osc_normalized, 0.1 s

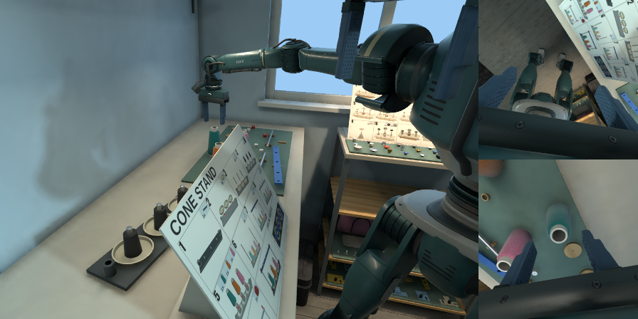R 231 -780 978, -2 -1 -100, 56 -83 0, 64. L 352 -9 1257, 0 0 -100, 0 -100 0, 110. Base. Camera 635 187 1295, -43 -80 -42, -89 46 3

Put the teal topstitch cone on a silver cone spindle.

[0.007, -0.004, -0.049, 0.000, 0.000, 0.000, -0.17, 0.000, 0.000, 0.000, 0.000, 0.000, 0.000, -1.00, 0.000, 0.000, 0.000]
